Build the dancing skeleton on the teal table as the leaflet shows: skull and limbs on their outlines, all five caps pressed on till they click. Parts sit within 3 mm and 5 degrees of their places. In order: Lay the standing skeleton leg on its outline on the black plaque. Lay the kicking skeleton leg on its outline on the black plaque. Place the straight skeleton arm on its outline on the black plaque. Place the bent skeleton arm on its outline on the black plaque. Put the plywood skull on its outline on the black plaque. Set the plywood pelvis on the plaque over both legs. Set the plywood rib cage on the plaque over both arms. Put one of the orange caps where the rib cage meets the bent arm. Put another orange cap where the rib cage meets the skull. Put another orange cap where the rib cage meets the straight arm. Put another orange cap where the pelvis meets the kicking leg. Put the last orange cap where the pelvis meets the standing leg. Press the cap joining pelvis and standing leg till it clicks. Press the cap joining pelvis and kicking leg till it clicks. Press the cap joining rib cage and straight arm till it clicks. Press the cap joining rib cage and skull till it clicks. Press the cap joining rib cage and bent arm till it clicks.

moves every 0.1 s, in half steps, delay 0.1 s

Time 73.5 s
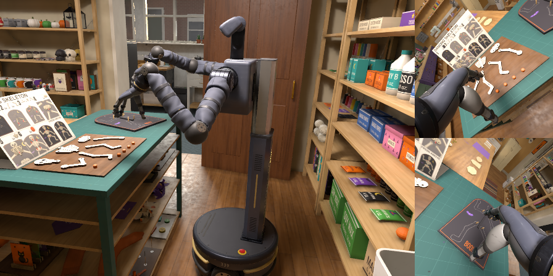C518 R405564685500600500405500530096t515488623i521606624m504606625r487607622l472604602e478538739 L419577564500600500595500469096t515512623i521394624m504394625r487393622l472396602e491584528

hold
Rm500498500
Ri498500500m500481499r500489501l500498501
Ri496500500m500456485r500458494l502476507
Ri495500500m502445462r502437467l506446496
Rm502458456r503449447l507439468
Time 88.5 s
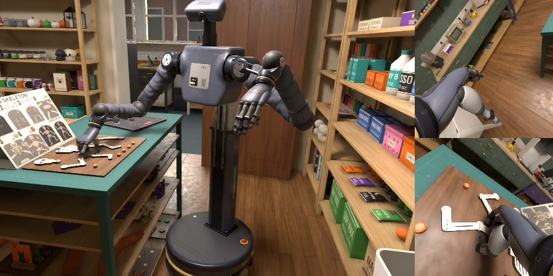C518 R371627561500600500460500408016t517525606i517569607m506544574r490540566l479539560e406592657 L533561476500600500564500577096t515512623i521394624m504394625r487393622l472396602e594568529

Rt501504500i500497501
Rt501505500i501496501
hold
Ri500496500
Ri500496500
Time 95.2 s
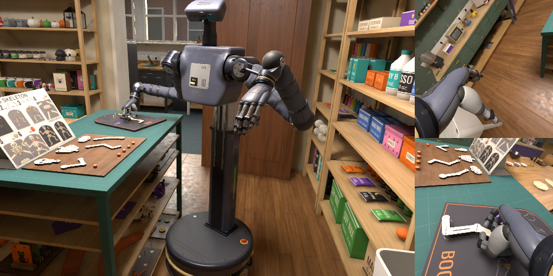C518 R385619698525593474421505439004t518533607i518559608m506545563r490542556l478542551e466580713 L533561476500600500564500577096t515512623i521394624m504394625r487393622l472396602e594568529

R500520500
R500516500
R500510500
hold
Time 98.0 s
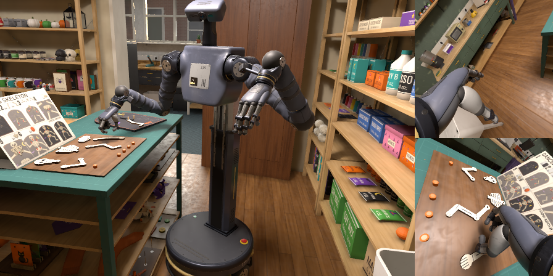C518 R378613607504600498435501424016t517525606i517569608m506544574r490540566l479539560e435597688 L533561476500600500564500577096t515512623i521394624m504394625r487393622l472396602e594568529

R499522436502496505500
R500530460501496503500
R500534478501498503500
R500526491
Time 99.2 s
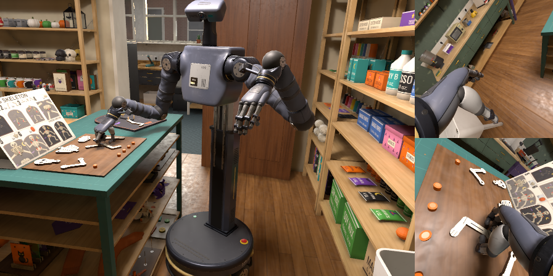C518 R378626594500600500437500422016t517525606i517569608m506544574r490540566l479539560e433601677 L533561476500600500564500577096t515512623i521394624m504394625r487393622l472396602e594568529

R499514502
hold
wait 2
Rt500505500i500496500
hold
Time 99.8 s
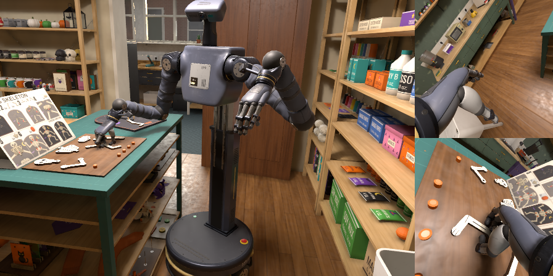C518 R378627594500600500437500422016t517525606i517568607m506544574r490540566l479539560e433601677 L533561476500600500564500577096t515512623i521394624m504394625r487393622l472396602e594568529

Ri500496500
Ri500496501
Rt500502500i500496501
R500502500i500496501
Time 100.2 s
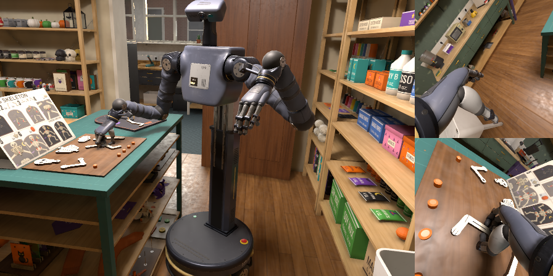C518 R378627594500600500437500422009t517530606i518563607m506544574r490540566l479539560e433601677 L533561476500600500564500577096t515512623i521394624m504394625r487393622l472396602e594568529

Rt500503500i500495500
Rt500503500i500495500
Rt500501500i500499500
Rt501501499i501498499r500500499l500500499
Rt501504497i501495497m500500497r500500497l501500497
Rt501507496i501493496
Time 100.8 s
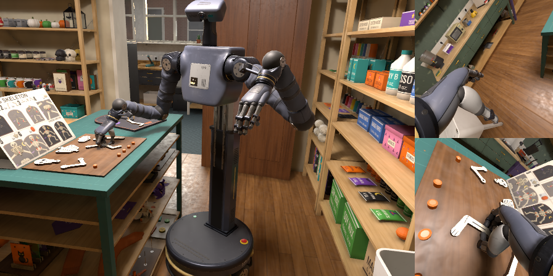C518 R377627594500600500437500422004t518532606i519560607m506544573r490540565l479539559e433601677 L533561476500600500564500577096t515512623i521394624m504394625r487393622l472396602e594568529

R502496501i501493497m500500497r500500497l501501497
R502486501t500507497i501492497m500500497r500500497l501500497
R494468508m500500497l500500498
R486450522m500500497r500500497l500500498
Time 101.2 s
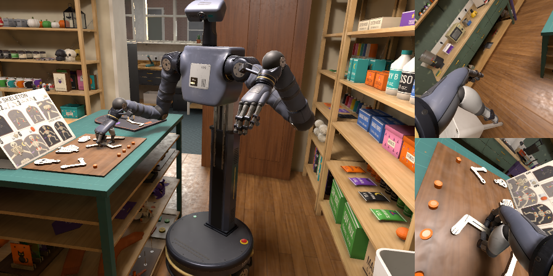C518 R378625594500600500437500422004t518533606i518560608m506544569r490540562l479539555e433601677 L533561476500600500564500577096t515512623i521394624m504394625r487393622l472396602e594568529

R477444546m500500497l500500498
R465450574m500500497r500501497l500501498
R457466597
R456484614m500500497r500501498l500501498e519468568
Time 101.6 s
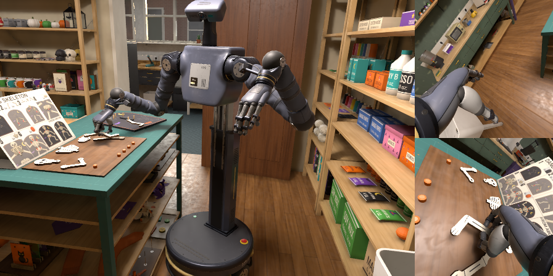C518 R371614606500600500437500422004t518533606i518560608m507544566r490541558l479540553e429597684 L533562475500600500564500577096t515512623i521394624m504394625r487393622l472396602e594568529

R459496625e534470566
R466500629e540472563
R475500629m500501499r500501499l500501499e544472556
R486500630e547474549
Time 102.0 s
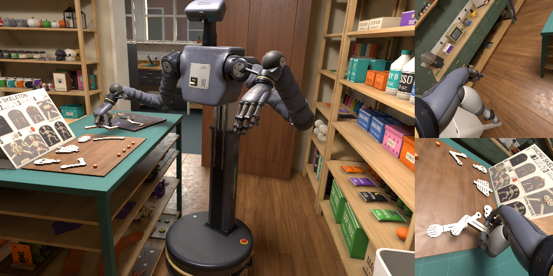C518 R363613637500600500437500422004t518533606i518560608m507544563r490541557l478541551e437588702 L533561476500600500564500577096t515512623i521394624m504394625r487393622l472396602e594568529

R496502632e553476542
R506502631r499501499
R517500630
R527500628
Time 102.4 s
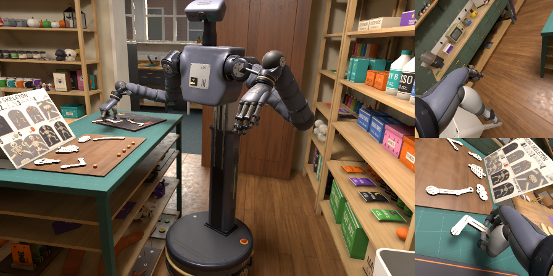C518 R364613666499600500437499422004t518533606i518560608m507545563r490543556l478542551e450583710 L533561476500600500564500577096t515512623i521394624m504394625r487393622l472396602e594568529

R540502625
R550502622
R559500617
R567500612
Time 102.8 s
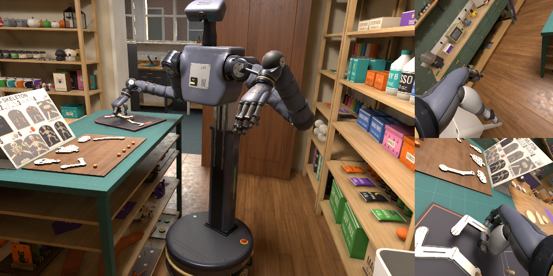C518 R374613694499600500437499422004t517533606i518560608m507545563r490543556l478542551e464578714 L533561476500600500564500577096t515512623i521394624m504394625r487393622l472396602e594568529

R574500607e560488497
R579500601e551506483
R578502589e547502486
R571504576
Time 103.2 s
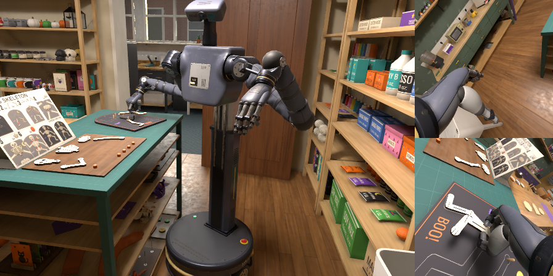C518 R391613716499600500437499422004t517533606i518560608m507545563r490543556l478542551e477577712 L533562476500600500564500577096t515512623i521394624m504394625r487393622l472396602e594568529

R561506560
R547514544
R532516530
R517514515
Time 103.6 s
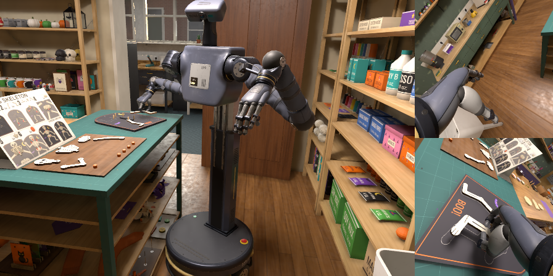C518 R401615726499600500437500422004t517533606i518560608m507545563r490543556l478542551e483575712 L533561476500600500564500577096t515512623i521394624m504394625r487393622l472396602e594568529

R506510505
hold
hold
hold
R500502500497502501500
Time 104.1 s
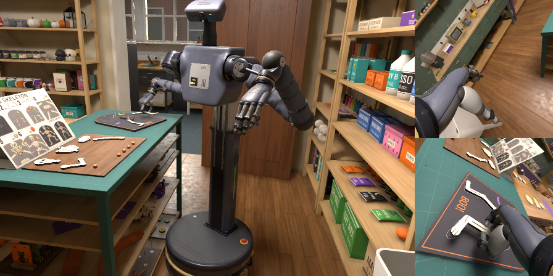C518 R403617727500600500437500422004t517533606i518560608m507545563r490543556l478542551e484575711 L533561476500600500564500577096t515512623i521394624m504394625r487393622l472396602e594568529

R497506501495502502500
R497512501495500502500
R500514500
R500516500
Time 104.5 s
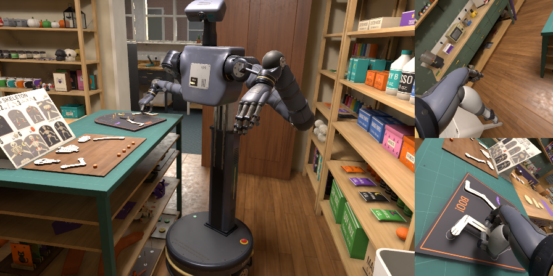C518 R403618727499600497437497423004t517533606i518560608m507545563r490543556l478542551e483576711 L533561476500600500564500577096t515512623i521394624m504394625r487393622l472396602e594568529

R500518500
R500520500i502491495
R500520500
R500520500
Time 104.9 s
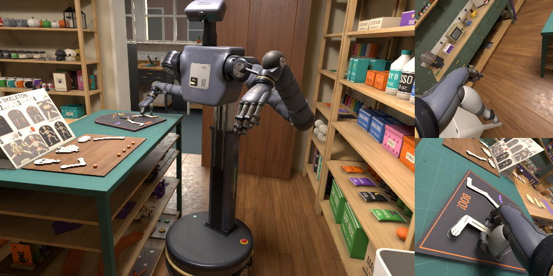C518 R403623727499600497437497423004t517533606i518560608m507545563r490543556l478542551e482578710 L533561476500600500564500577096t515512623i521394624m504394625r487393622l472396602e594568529

R500516500
R500510500
hold
hold
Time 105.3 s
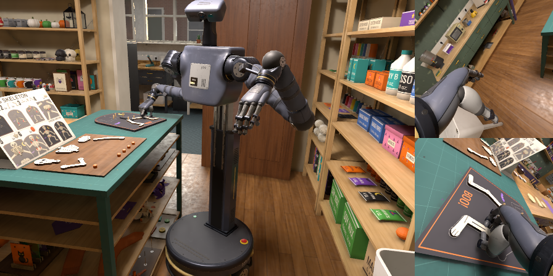C518 R402625727499600497437497423004t518533606i519560608m507545563r490543556l478542551e482578709 L533561476500600500564500577096t515512623i521394624m504394625r487393622l472396602e594568529

Rt500505498i501493497
Rt500502499i500498499
Rt500499500i500501500
R500496500t500498500i500502500
R500486500t500496501i500503500
R500476500t500495501i500504500
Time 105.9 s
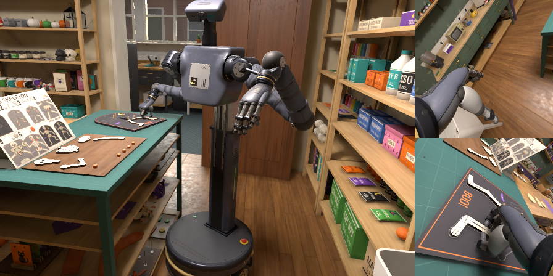C518 R402625727499600497437497423007t517531606i518561608m507545563r490543556l478542551e482578709 L533561476500600500564500577096t515512623i521394624m504394625r487393622l472396602e594568529

R499460493500498500500t500493501i499507500m500499505r500500503l500499504
R495446479500496500500t500496500m500498507r500499504l500499503
R487454455500492500500t500498499m500498508r500498507l501498506
R481472427500486500500m500500506r500499504l500500503
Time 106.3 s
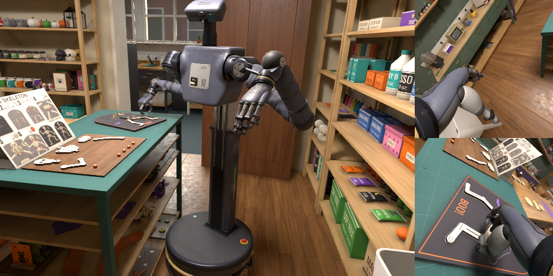C518 R401614722499600497439497420016t518525607i517568608m507543569r490541560l478540554e483576711 L533561476500600500564500577096t515512623i521394624m504394625r487393622l472396602e594568529

R473488399500478500500m500501504r500501504l500500503
R467498380500474500500m500501503r500500502l500500502
R462500371501474498500r500500502
R463500369500474500500e452526493
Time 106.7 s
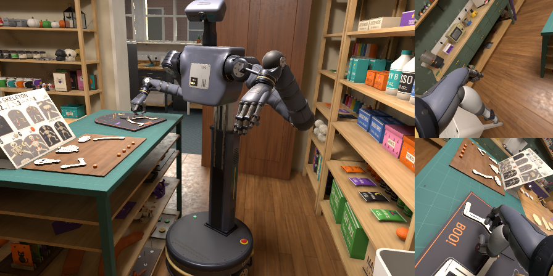C518 R395613701499600498453498412016t518525606i517569608m507543574r490541564l478540558e481578710 L533561476500600500564500577096t515512623i521394624m504394625r487393622l472396602e594568529

R465500370500472500500r500499501l501500501e442528491
R466498368500472500500r500499501
R464498367500474500500
R465500370500474500500r500500501l500499501
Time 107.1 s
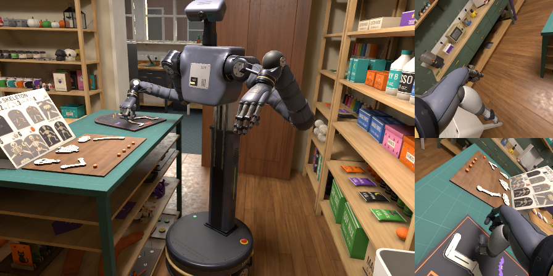C518 R388613671500600499472499404016t518525606i517569608m507543574r490540565l479540559e468583709 L533561476500600500564500577096t515512623i521394624m504394625r487393622l472396602e594568529

R465500370499472502500
R465498370499472502500
R467498380500476500500
R469502393500478500500e406512459
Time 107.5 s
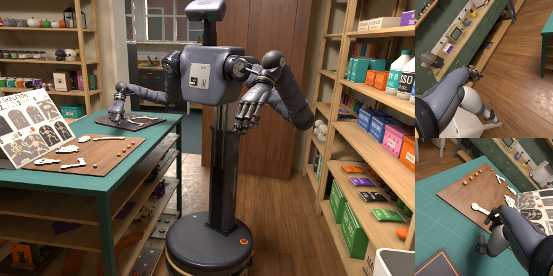C518 R380613643500600500493500400016t518525606i517569608m507543574r490540566l478539560e446587706 L533561476500600500564500577096t515512623i521394624m504394625r487393622l472396602e594568529

R475510411497482501500
R482520430497486501500
R488530453500490500500
R493534474
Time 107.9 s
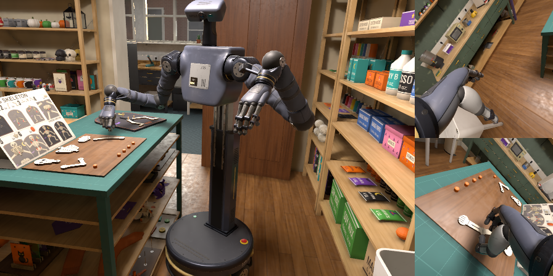C518 R375617624500600501506501400016t518525606i517569608m507543574r490540566l478539560e428589696 L533561476500600500564500577096t515512623i521394624m504394625r487393622l472396602e594568529

R496528489497498501500
R499518497
R500508500
hold
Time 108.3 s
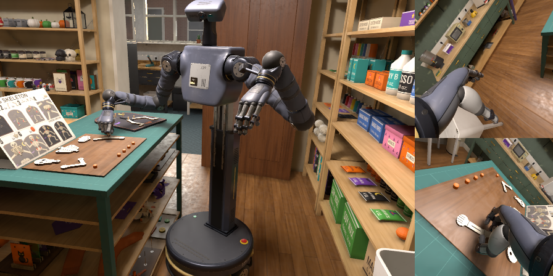C518 R374621622500600500507500400016t518525606i517569608m507543574r490540566l478539560e428590695 L533561476500600500564500577096t515512623i521394624m504394625r487393622l472396602e594568529

hold
R500512500
R500524500
R500528500
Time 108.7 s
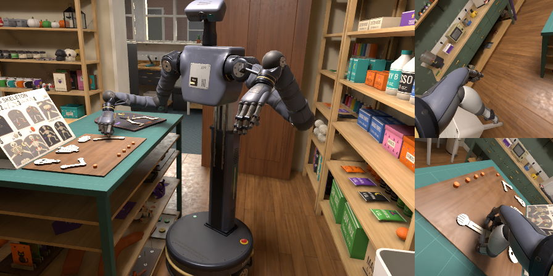C518 R374624622500600500507500400016t518525606i517569608m507543574r490540566l478539560e429591695 L533561476500600500564500577096t515512623i521394624m504394625r487393622l472396602e594568529

R500524500
R500514500
hold
hold
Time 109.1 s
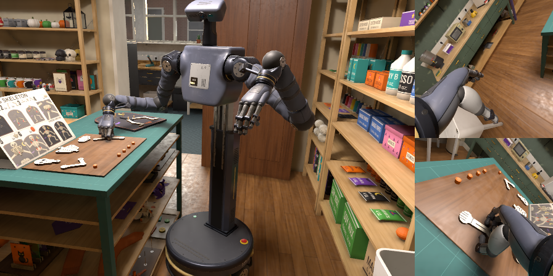C518 R374627622500600499507499400016t518525606i517568607m507543574r490540566l478539560e430591694 L533561476500600500564500577096t515512623i521394624m504394625r487393622l472396602e594568529

Ri499501500
Rt500504500i500496500
Rt500505500
hold
Rt500503500i500496500
Ri500496500
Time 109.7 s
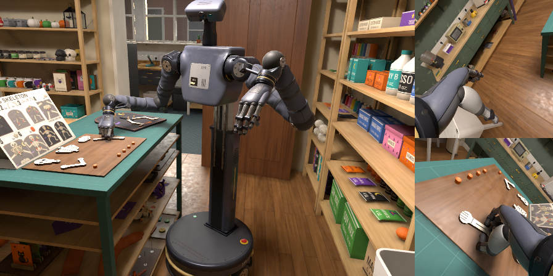C518 R374627622500600500507500400010t517529606i518565607m507543574r490540566l478539560e430591694 L533561476500600500564500577096t515512623i521394624m504394625r487393622l472396602e594568529

Rt500502500i500496501
Rt500502500i500496501
Rt500503500i500496500
Rt500501500i500498500
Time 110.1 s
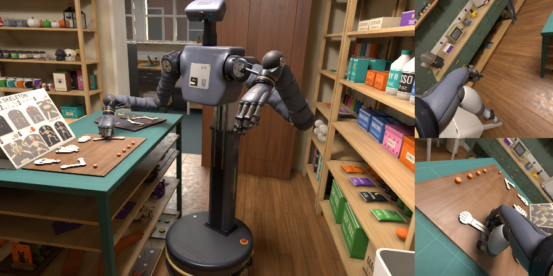C518 R375627622500600499507499400005t517532606i518560608m507543574r490540566l478539560e430591694 L533562476500600500564500577096t515512623i521394624m504394625r487393622l472396602e594568529

Rt500501499i500498499r500500499
Rt501504498i501495498m500500497r500500497l501501498
Rt501507497i501493497
R500500500m500500497r500500497l501501497
R500492500t500507497i501492497m500500497r500500497
